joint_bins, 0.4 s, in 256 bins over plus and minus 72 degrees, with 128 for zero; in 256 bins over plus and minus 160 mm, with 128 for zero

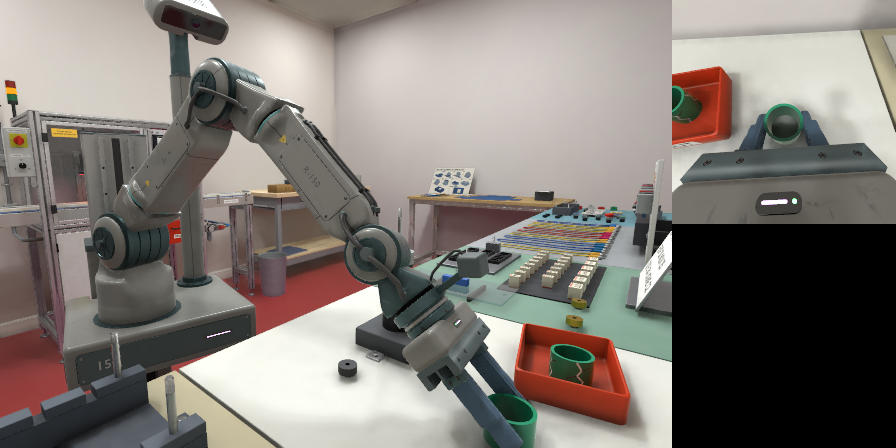R joints -27 43 -7 92 -12 -1 19, 732 263 24, 69 22 -69, 31 -95 0, 48. Torso joints 452. Camera 903 -82 286, -80 57 -16, 58 81 -1

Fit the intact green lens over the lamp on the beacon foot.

142 117 147 131 121 135 119 98 128
